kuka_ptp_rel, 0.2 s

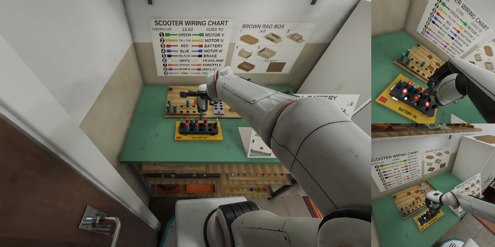R joints -5 -18 129 -18 34 6, 529 44 140, 4 1 -100, 100 -6 4, 8, tips 22 52 176, 33 81 178, 8 81 177, -15 61 80, -32 60 73. Torso joints 371. Base. Camera 19 152 635, 66 -4 -75, -5 -100 0

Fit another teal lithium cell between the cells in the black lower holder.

PTP_REL {A1 -0.61, A2 -0.17, A3 1.63, A4 -2.74, A5 -2.75, A6 3.84}
GRIP(0.0)
